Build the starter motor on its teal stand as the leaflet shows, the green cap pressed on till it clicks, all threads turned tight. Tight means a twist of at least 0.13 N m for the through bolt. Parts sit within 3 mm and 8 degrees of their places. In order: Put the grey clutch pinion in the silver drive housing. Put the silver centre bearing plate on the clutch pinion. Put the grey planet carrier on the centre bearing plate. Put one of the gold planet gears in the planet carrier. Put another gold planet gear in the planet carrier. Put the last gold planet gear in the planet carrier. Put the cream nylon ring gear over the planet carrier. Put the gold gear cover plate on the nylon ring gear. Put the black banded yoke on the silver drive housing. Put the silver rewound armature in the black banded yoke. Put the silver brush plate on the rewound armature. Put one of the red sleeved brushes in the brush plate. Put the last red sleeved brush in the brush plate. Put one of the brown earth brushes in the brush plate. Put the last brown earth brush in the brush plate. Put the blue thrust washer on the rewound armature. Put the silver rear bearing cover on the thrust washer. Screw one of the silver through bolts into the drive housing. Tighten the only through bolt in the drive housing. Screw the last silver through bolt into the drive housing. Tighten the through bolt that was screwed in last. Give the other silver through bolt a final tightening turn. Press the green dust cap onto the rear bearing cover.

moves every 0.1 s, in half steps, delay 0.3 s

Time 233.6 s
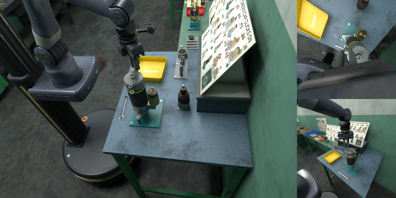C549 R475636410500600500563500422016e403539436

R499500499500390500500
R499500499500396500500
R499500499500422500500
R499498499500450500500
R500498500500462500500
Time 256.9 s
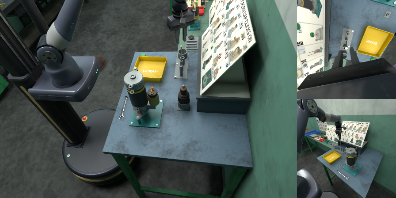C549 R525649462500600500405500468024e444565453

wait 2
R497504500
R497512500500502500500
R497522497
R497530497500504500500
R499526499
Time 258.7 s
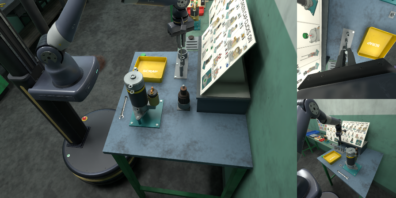C549 R525657462500600500405500468010e446567453

hold
hold
R497498500
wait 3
R499486499
R499472499
R497454497
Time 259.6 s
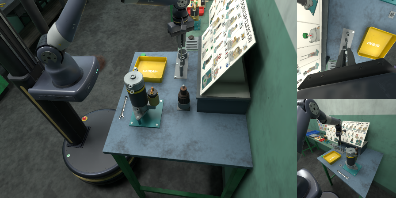C549 R525657462500600500405500468009e446567453

R496440499
R496434499
R497432497500498500500
R491430489500492500500
R481428476500484500500
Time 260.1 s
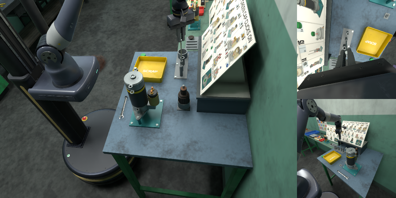C549 R525646462500600500405500468009e444564453

R465432455500476500500
R451436436500472500500
R443440429501470501500
R443444429501470501500
R445444428499470501500
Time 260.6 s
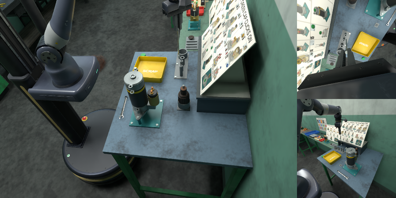C549 R520628455500600500411500455009e437558450

R443442426499470501500
R445442428500472500500
R445442428500472500500
R443444429499470501500
R443446429500470503500
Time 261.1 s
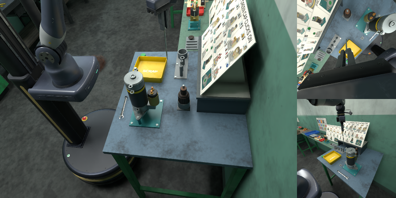C549 R505612435500600500427500431009e422547442

R445444428500472503500
R446446429500472500500
R445452428500472500500
R442460425499472501500
R439476419499470501500
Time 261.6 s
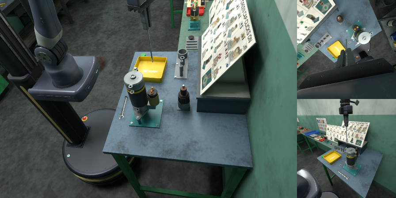C549 R491597415500600500449500414009e409541437

R439492419500470500500
R443508426500476500500
R453518442499482501500
R471524464499488501500
R488524486
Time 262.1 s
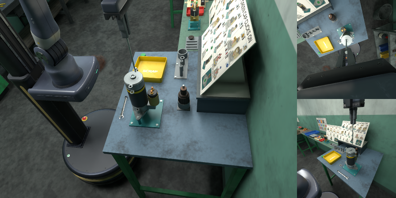C549 R475590394501600500474501403009e400539434

R496514496
hold
hold
hold
hold
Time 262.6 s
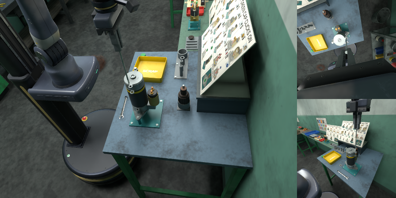C549 R470595387500600500481500402009e398538433

R500500500
R501502501
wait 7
R500502497
R501506496
R501508496
R500508497
R499508499
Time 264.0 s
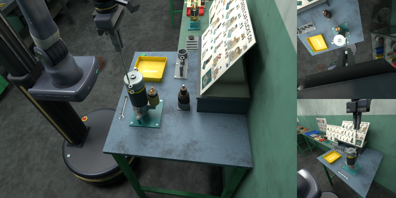C549 R470596387500600500481500402009e398538432

R500508500
R500508500
R499508501
R497506500
R499504499
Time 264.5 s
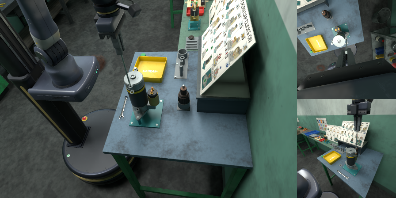C549 R470598386500600500481500402009e399539432

hold
hold
R499500501
hold
R499504501
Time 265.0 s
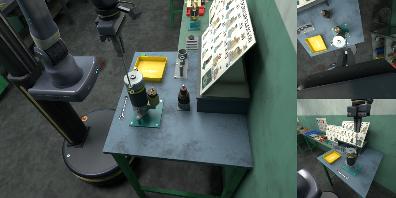C549 R470600386500600500481500402009e399539432

R497514500
R499526499
R499538499
R499546501
R499556501
R496564502499500499500
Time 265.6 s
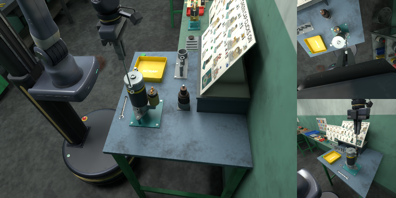C549 R470604386500600500481500402009e399539432

R496570502
R496570502500500497500
R496570502500500497500
R496560502
R499538501499498499500
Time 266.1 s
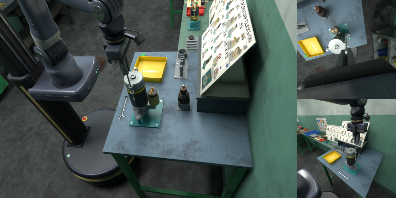C549 R470622387500600499480499402009e400539431

R499520501
hold
hold
hold
hold
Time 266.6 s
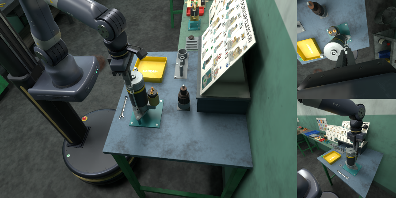C549 R470634387502600499481499402009e403540429

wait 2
R499500499
R499504499
R499508499
R499508499
R499508499
R500508500
R500508500
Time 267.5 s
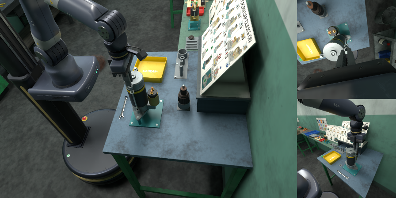C549 R470634387502600499481499402009e403540429

R499506501
R499498501
hold
hold
hold
hold
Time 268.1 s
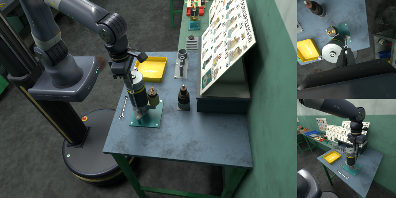C549 R470636387502600499481499402009e404541429

hold
R499500501501500501500
R499500501503508503500
R499502501503546503500
R499502501501588501500
R499502501500606500500
R499502501500610500500
R499502501500610500500
R499502501499608499500
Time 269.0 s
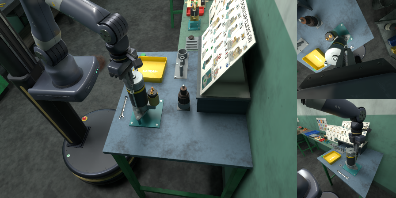C549 R470636387500600500441500419009e405541428

R499502501499610499500
R499502501500610500500
R499502501500610500500
R499502501499610499500
R499502501499610499500
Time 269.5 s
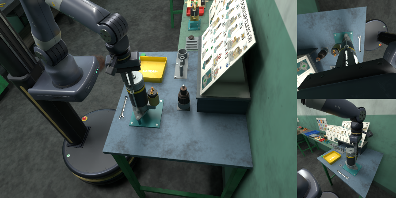C549 R470636387500600500400500510009e405541428

R499502501499608499500
R499502501500610500500
R499502501500610500500
R499502501499610499500
R499502501499602499500
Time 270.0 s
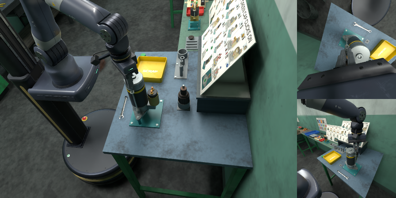C549 R470636387500600500457500590009e405541428

R499502501500562500500
R499502501500522500500
hold
hold
R500500500500500500500
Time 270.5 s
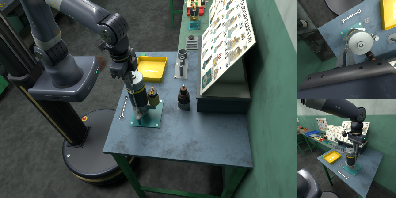C549 R470636387500600500535500594009e405541428

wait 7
R500500500500500500510
R500500500500496500507
R499502501500488500500
R497500500500470500500
R497500500500450500500
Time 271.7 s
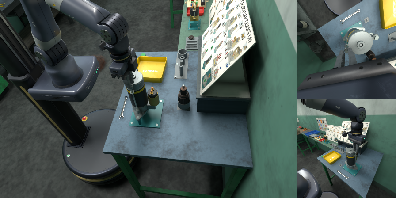C549 R470636387500600500536500593018e405541428

R499500499500424500500
R500498500501402501500
R500498500501394501500
R499500501501392501500
R497500500500392500500
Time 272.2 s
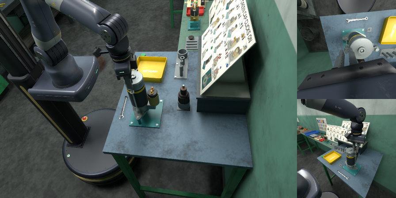C549 R470637387500600500488500599016e405541428

R497498500501390499500
R499498499503392500500
R500500500501390501500
R500500500501390501500
R499498501500390500500
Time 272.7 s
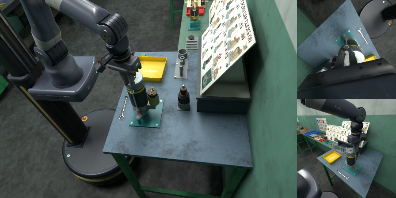C549 R469636387500600500409500541016e405541428

R497498500500392500500
R499500501501392501500
R500500500501392501500
R500498500500390500500
R497498500500392500500
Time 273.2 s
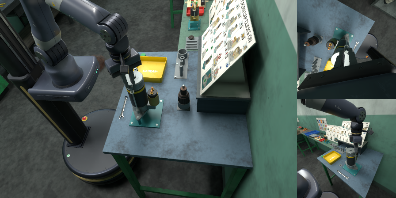C549 R469636387500600500418500443016e405541428

R497500500501392501500
R499500499501390501500
R500498500501392501500
R499498501500390500500
R499500501500392500500
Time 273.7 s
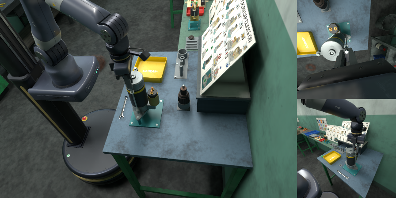C549 R470637387500600500507500400016e405541428

R499500499501392501500
R499498499501392501500
R499498499500392500500
R499498501501398499484
R499500501500432500500
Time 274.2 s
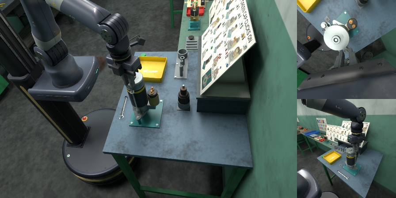C549 R470636387499600500589501455016e405541428

R499500499500472500500
R500500500500496500500
R500500500500508500500
R500500500500524500500
R500500500500544500500
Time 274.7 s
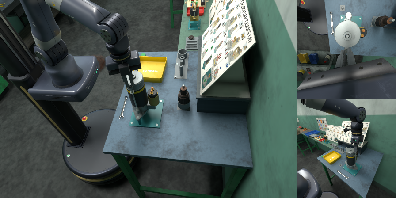C549 R470636387500600500599500515009e405541428

R500500500500572500500
R500500500499596499500
R499500499499608499500
R497500500500610500500
R497500500500610500500
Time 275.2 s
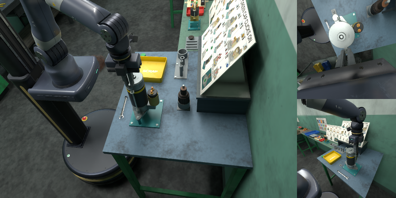C549 R470636387500600500596500471009e405541428

R499500501499610499500
R499500501499610499500
R499500501500610500500
R499500501500610500500
R499500501500610500500
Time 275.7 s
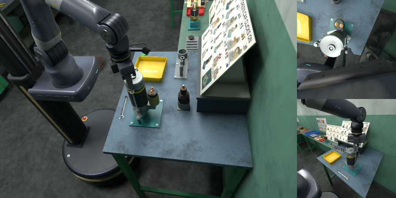C549 R470636387500600500533500406009e405541428

R499500501500610500500
R499500501499610499500
R499498501499610499500
R499498501500610500500
R499498501500610500500
